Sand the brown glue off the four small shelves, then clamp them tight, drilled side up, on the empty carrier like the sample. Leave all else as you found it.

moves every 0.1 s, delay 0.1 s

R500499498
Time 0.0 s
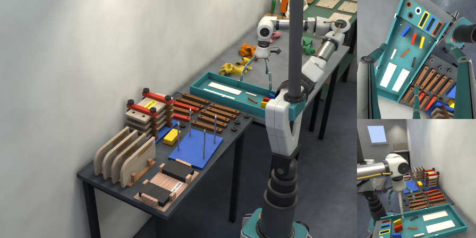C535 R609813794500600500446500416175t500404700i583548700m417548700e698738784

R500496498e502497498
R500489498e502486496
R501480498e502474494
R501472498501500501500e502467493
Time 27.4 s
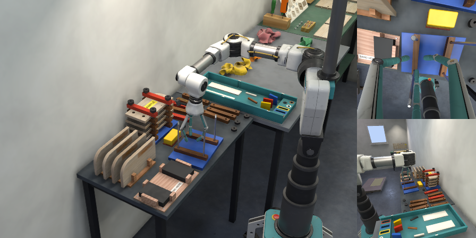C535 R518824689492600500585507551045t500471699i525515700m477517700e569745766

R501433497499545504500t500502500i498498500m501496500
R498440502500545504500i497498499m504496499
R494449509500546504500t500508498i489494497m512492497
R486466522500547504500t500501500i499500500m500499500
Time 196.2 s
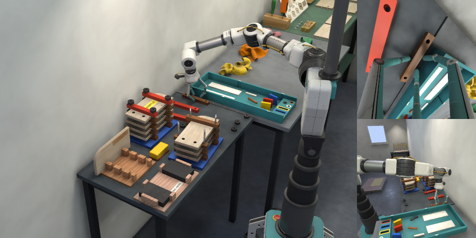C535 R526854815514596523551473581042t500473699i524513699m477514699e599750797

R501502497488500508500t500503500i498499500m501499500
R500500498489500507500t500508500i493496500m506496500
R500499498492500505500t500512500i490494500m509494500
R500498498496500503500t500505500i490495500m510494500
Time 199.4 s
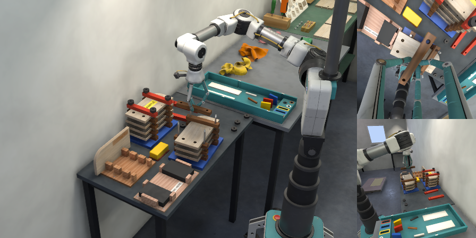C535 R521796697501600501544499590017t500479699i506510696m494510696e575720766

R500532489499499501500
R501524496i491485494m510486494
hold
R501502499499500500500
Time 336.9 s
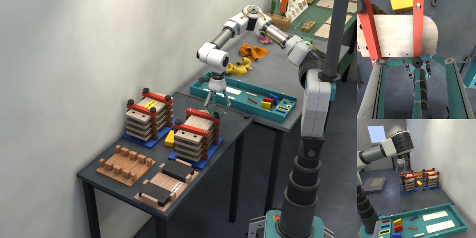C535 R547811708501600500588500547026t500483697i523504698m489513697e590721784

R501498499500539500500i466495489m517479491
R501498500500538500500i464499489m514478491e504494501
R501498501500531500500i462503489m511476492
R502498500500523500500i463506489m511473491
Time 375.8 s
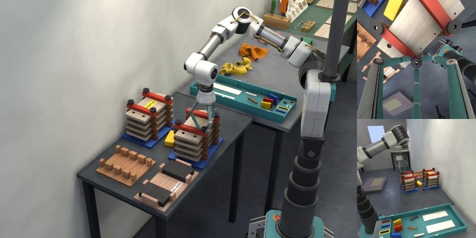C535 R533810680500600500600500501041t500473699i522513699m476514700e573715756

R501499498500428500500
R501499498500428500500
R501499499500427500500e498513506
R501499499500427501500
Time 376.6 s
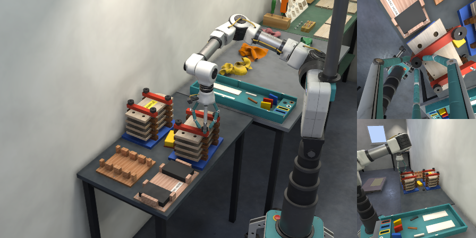C535 R533810680500600500482500598041t500473699i523513699m476514700e571725759

R501499499500428500500
R501499498500427500500
R501499498500427500500
R501499499500427500500
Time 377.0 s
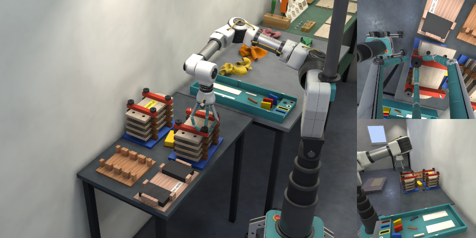C535 R533810680500600500413500550041t500473699i523513699m476514700e571728760

R501500499500428500500e499509502
R501499499500428500500
R501499499500432500500
R500499499500452500500
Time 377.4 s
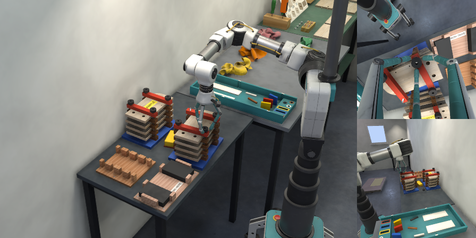C535 R533810680500600500406500466041t500473699i523513699m476514700e570731760

R500499499500475500500
hold
hold
hold
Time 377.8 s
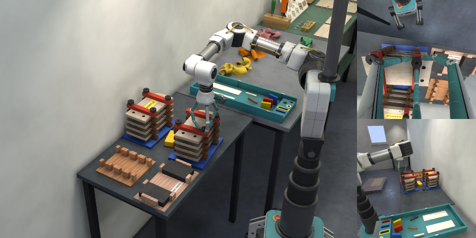C535 R533810680500600500421500438041t500473699i523513699m476514700e570732760

R501499498500502500500t500502500i498499500m502498500
R501499498500508500500t500507500i493497500m507496500
R501499499500528500500t500511500i490495500m510494500
R501499499501550500500t500506500i495497500m505497500e501493499
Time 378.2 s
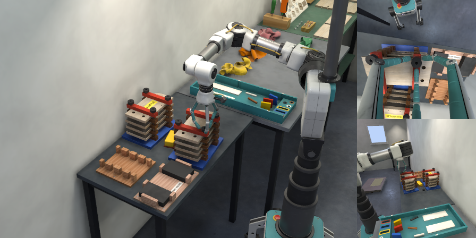C535 R533810680501600500418500443032t500478699i519511699m481511700e570732760

R501499499501565500500t500503499i495497498m505497498
R501500498501571500500t500509496i486493494m512491494
R501500498500572501500t500515494i479489491m519487491e502490499
R501499499500572501500t500514495m518488492
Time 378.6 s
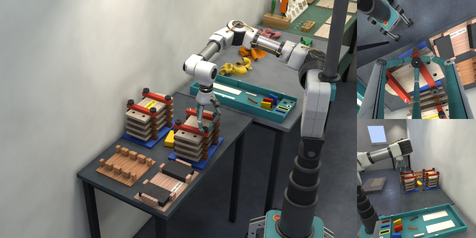C535 R533810680501600500401501514026t500480699i517509699m483510699e570729759

R501499499500572500500i481490493
R501499499500573500500m517489493
R501499499500573500500e502489498
R501499499500573500500
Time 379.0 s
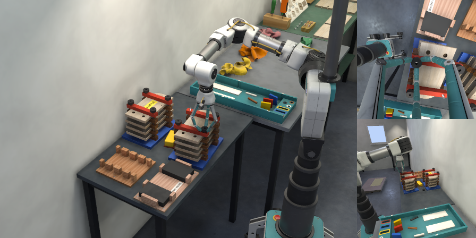C535 R533810680500600500447500585026t500480698i517509699m484510699e571725759

R501499499500573500500
R501499499500572500500
R501499499501572500500e502487495
R501499499501572500500
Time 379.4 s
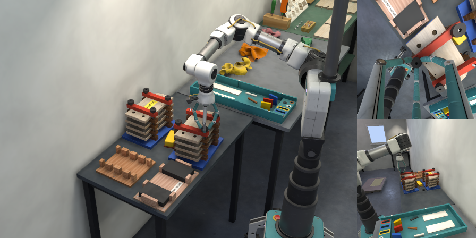C535 R533810680500600500531500595026t500480698i517509698m484510699e572721758

R500499499500573500500
R500499499500573500500
R500499499500573500500e503485494
R501499499501573500500
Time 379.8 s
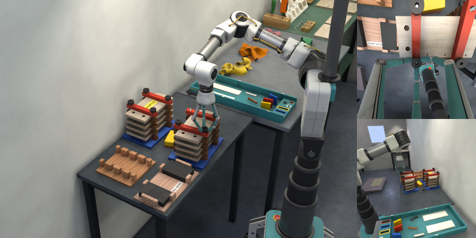C535 R533810680500600500593500537026t500481698i517509698m484510699e573716756

R501499499501573500500i481491493m517487493
R501499499500573500500
R501499499500572500500e505483493
R501499499500572500500
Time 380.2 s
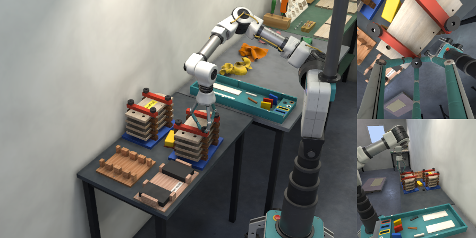C535 R533810680500600500588500453026t500481698i517510698m483510699e574710754

R501499499501572500500
R501499499500573500500t500508498i488494496m511492496
R501499499500573500500
R501499499500569500500
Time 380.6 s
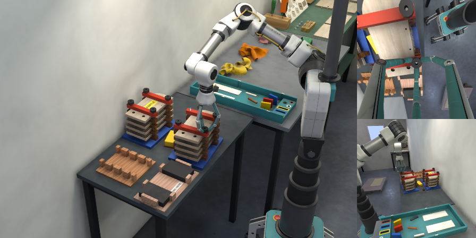C535 R533810680500600500521500402026t500481698i517510699m483510699e576704750

R501499499500548500500
R501499499500525500500
hold
hold
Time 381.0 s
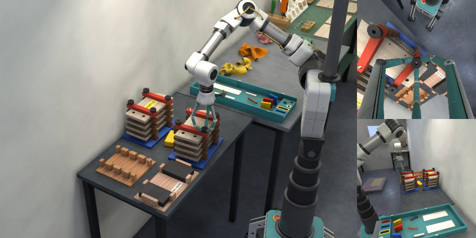C535 R533810680500600500468500405026t500480698i517510699m483510699e577700748

hold
R501499499501498500500t500507498i490495497m509493497
R501499499501492500500t500502499i496498499m503498499e499501500
R501499499500472500500t500499500i501500500m499500500
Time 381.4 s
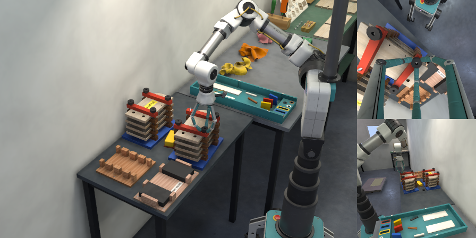C535 R533810680500600500469500405027t500480698i517510699m483510699e577700747

R501499499500450500500t500499500i501500500m499501500
R500499500500435500500t500498500i502500500m499501500
R500500500500429500500t500498500i502500500m499502500
R500499499500428500500t500497500i503501500m498502500e495519512
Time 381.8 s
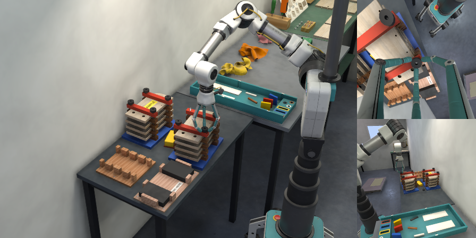C535 R533810680500600500527500404032t500478698i519511699m480510699e575706752

R501499499500428500500m498502500
R501499498500428500500i502501500m498501500
R501499498500427500500t500498501i502501500m499501500
R501499499500427501500m499501500
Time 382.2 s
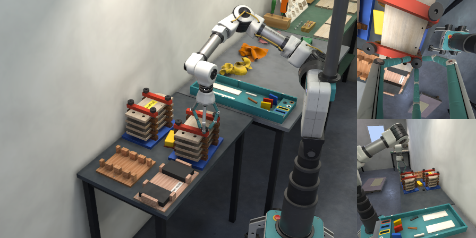C535 R533810680501600500591499458037t500475698i521512699m478513699e574713755

R501499499500427501500e497516508
R501499498500427500500t500499500
R501499498500428500500
R500499499500428500500
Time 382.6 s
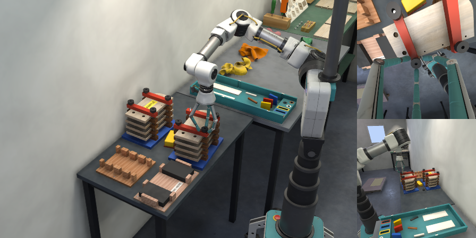C535 R533810680500600500590500543040t500473699i523513699m477513699e572718757

R501499499500428500500e498514506
R501499499500427500500
R501499498500427500500
R501499499500427500500e498513504
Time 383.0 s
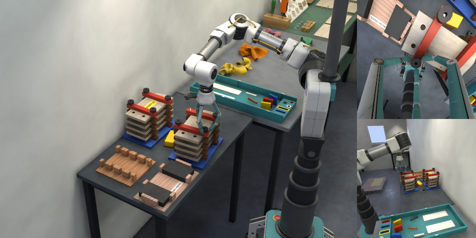C535 R533810680500600500525500597040t500473699i523513699m477513699e571723758

R501500499500427500500
R501499499500427500500
R501500499500427500500e499511504
R500499499500428500500
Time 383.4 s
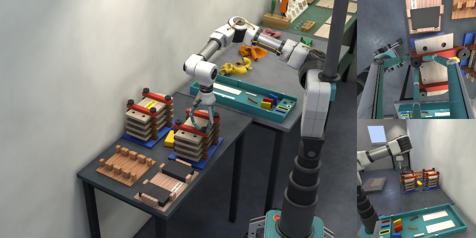C535 R533810680500600500442500581040t500473699i523513699m477513699e571727759

R501499499500428500500
R501499498500428500500
R501499498500427500500e499511503
R501499499500427500500
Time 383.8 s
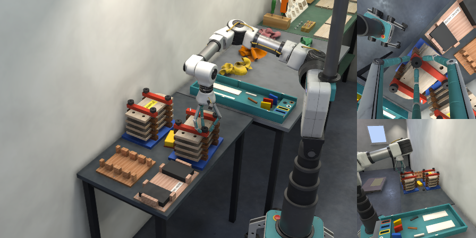C535 R533810680500600500400500508040t500473699i523513699m477513699e570731760

R501499499500431500500
R501499499500452500500e500505503
R501499499500475500500
hold
